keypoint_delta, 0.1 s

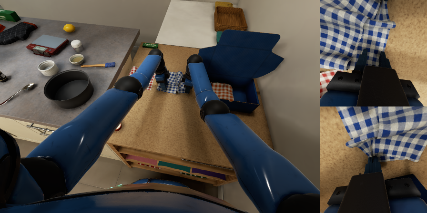R 173 688 584, -1 100 0, 32 0 95, 2. L 33 679 614, 25 97 -5, -22 0 -98, 34. Base. Head 7 56. Camera 701, 0 83 56, 100 0 0

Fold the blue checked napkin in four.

R500504500499501494501501503 L500500501 B500500500
